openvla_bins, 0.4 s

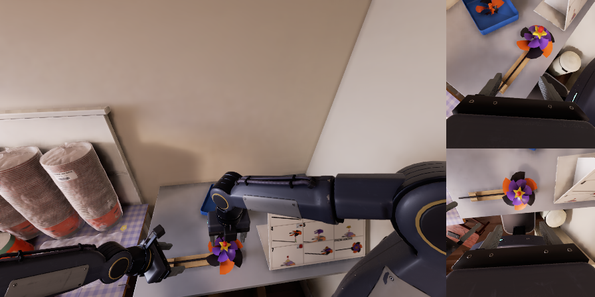R 15 281 519, 0 82 57, 99 -7 10, 80. L -164 366 565, 44 46 77, 64 44 -63, 80. Base. Camera 793, 0 -82 -57

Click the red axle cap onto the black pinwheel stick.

done
